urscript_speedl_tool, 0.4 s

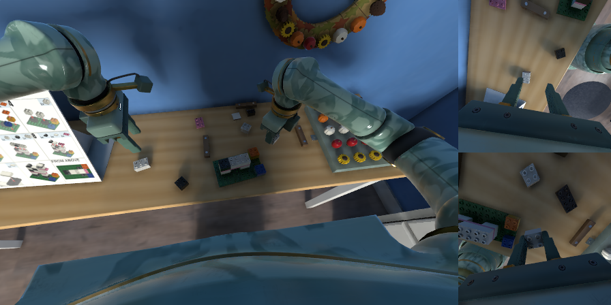R 138 436 294, 1 100 1, 68 -1 74, 30. L -236 348 225, 0 100 0, 27 0 -96, 47. Base. Camera 529, 0 88 47, 100 0 0

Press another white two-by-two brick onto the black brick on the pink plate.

speedl(in_tool([0.079, -0.237, -0.060, 0.00, -0.01, 0.85]), a=5) # right
rq_move(255) # right
speedl(in_tool([0.000, 0.000, 0.000, 0.00, 0.00, 0.00]), a=5) # left
rq_move(147) # left
set_base([0.000, 0.000, 0.000])
